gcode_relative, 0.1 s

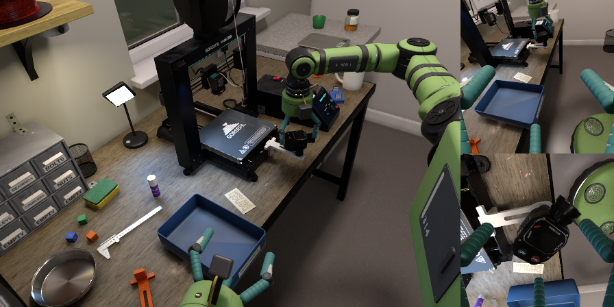R 379 -440 900, 0 1 -100, -100 1 0, 102. L 416 71 1044, -4 -97 -24, -95 -3 30, 102. Camera 316 343 1511, 25 -71 -65, -96 -27 -7

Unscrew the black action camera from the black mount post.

T1 G91 G1 X0.1 Y0.3 Z-2.7 A-0.1 B0.4 C-9.7 S102.0
